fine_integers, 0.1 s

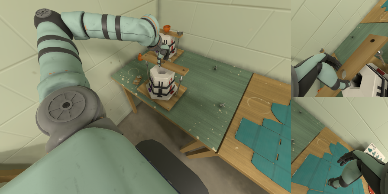R 486 -260 190, 0 0 -100, 94 -35 0, 50, tips 13 8 105, 18 71 105, 4 71 106. L 489 299 238, 0 1 -100, -100 -1 0, 38, tips 13 -11 104, 18 -62 105, 4 -62 105. Base. Head 42 50. Camera 122 51 562, 36 43 -82, 66 -74 -10
48647,-25995,18993,-25736,-17957,-9,5038,1276,784,10450,1804,7070,10535,357,7094,10555,48918,29878,23787,-22252,22027,76,3843,1323,-1124,10426,1820,-6205,10505,351,-6248,10506,0,0,0,7344,8694

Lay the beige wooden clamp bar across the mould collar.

48604,-25959,19029,-25744,-17962,-19,5109,1290,764,10449,1801,7090,10535,360,7113,10558,48850,29706,23008,-22219,22187,-37,2369,1476,-3389,9939,1758,-4709,10137,364,-5380,10285,21,23,0,7342,8694
